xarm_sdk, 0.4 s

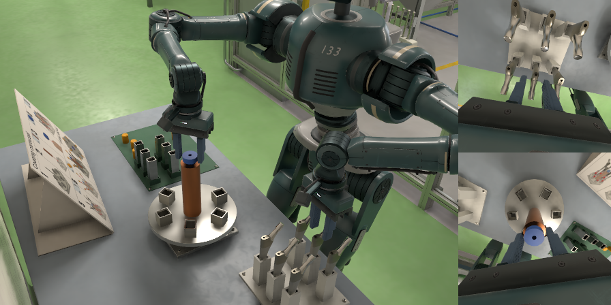R 454 -52 232, 0 0 -100, 57 -82 0, 47. L 327 275 168, 1 0 -100, -11 -99 0, 33. Base. Camera 945 751 895, -50 -65 -57, -80 60 1
right.set_servo_cartesian([454.3, -51.9, 231.8, 180.0, -0.1, 34.8])
right.set_gripper_position(360)
left.set_servo_cartesian([326.7, 274.7, 167.8, -179.8, -0.5, -6.1])
left.set_gripper_position(253)
base.move(0.0, 0.0, 0.0)

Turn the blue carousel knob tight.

right.set_servo_cartesian([454.2, -51.9, 231.8, 180.0, -0.2, 40.2])
right.set_gripper_position(51)
left.set_servo_cartesian([326.5, 274.4, 167.9, -179.8, -0.5, -6.1])
base.move(-0.2, 0.0, 0.0)
